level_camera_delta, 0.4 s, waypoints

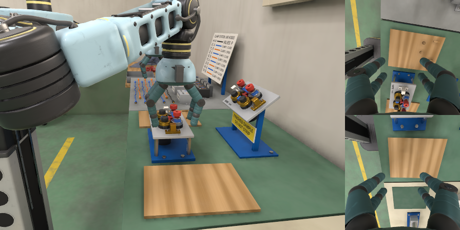R 9 185 493, 0 100 0, 99 0 15, 69, tips 18 -43 131, 19 43 131, -19 42 131, -19 -43 131. L -74 186 1026, -1 100 0, 96 1 29, 69, tips 19 43 131, 19 -43 131, -19 -43 131, -19 43 131. Base. Camera 392, 1 34 94, 100 -3 0

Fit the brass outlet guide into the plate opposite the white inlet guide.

done
